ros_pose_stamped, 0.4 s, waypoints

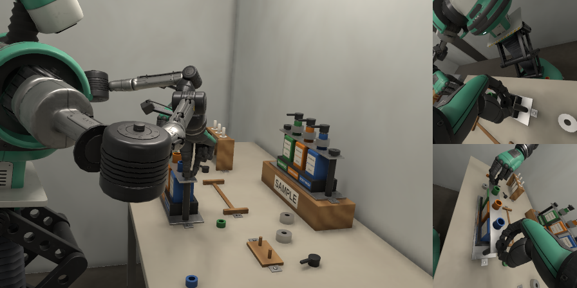R 403 -146 937, -3 3 -100, 67 74 0, 20, tips 14 30 124, 24 66 125, 5 64 125, -10 43 56, -22 42 51. L 461 129 936, -1 -5 -100, 86 51 -3, 20, tips 16 -29 124, 23 -63 125, 6 -66 125, -10 -43 56, -22 -42 51. Base. Camera -45 -1045 1293, 48 83 -27, 87 -49 6
right_pose: {position: {x: 0.4025, y: -0.1460, z: 0.9370}, orientation: {x: -0.359, y: -0.933, z: -0.009, w: 0.018}}
right_gripper: {position: 0.0202}
right_thumb: {thumb_x: 0.0144, thumb_y: 0.0300, thumb_z: 0.1238}
right_index: {index_x: 0.0245, index_y: 0.0664, index_z: 0.1255}
right_middle: {middle_x: 0.0054, middle_y: 0.0640, middle_z: 0.1249}
right_ring: {ring_x: -0.0104, ring_y: 0.0428, ring_z: 0.0561}
right_little: {little_x: -0.0219, little_y: 0.0419, little_z: 0.0510}
left_pose: {position: {x: 0.4610, y: 0.1286, z: 0.9361}, orientation: {x: 0.494, y: 0.869, z: -0.024, w: 0.009}}
left_gripper: {position: 0.0199}
left_thumb: {thumb_x: 0.0163, thumb_y: -0.0294, thumb_z: 0.1241}
left_index: {index_x: 0.0231, index_y: -0.0629, index_z: 0.1251}
left_middle: {middle_x: 0.0059, middle_y: -0.0657, middle_z: 0.1246}
left_ring: {ring_x: -0.0100, ring_y: -0.0429, ring_z: 0.0561}
left_little: {little_x: -0.0219, little_y: -0.0421, little_z: 0.0509}
base: {forward: 0.0000, left: 0.0000, turn_left: 0.000}

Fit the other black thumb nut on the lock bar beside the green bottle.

right_pose: {position: {x: 0.4024, y: -0.1465, z: 0.9367}, orientation: {x: -0.362, y: -0.932, z: -0.009, w: 0.019}}
right_gripper: {position: 0.0051}
right_thumb: {thumb_x: 0.0181, thumb_y: 0.0379, thumb_z: 0.1219}
right_index: {index_x: 0.0223, index_y: 0.0584, index_z: 0.1234}
right_middle: {middle_x: 0.0063, middle_y: 0.0637, middle_z: 0.1249}
right_ring: {ring_x: -0.0106, ring_y: 0.0431, ring_z: 0.0560}
right_little: {little_x: -0.0214, little_y: 0.0415, little_z: 0.0516}
left_pose: {position: {x: 0.4639, y: 0.1290, z: 0.9359}, orientation: {x: 0.673, y: 0.739, z: -0.026, w: -0.002}}
left_gripper: {position: 0.0054}
left_thumb: {thumb_x: 0.0135, thumb_y: -0.0415, thumb_z: 0.1201}
left_index: {index_x: 0.0226, index_y: -0.0602, index_z: 0.1244}
left_middle: {middle_x: 0.0058, middle_y: -0.0576, middle_z: 0.1217}
left_ring: {ring_x: -0.0101, ring_y: -0.0431, ring_z: 0.0560}
left_little: {little_x: -0.0208, little_y: -0.0404, little_z: 0.0522}
base: {forward: -0.0001, left: 0.0003, turn_left: 0.000}
